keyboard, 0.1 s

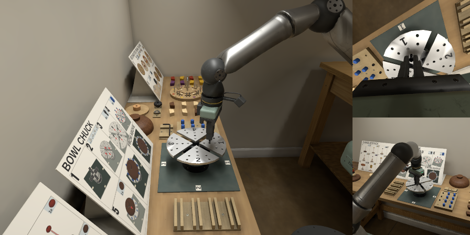R 106 430 625, 0 100 0, -37 0 -93, 9. Base. Camera 556, -1 50 87, 100 2 0

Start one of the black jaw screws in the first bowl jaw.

> a1 f4 q4 x8
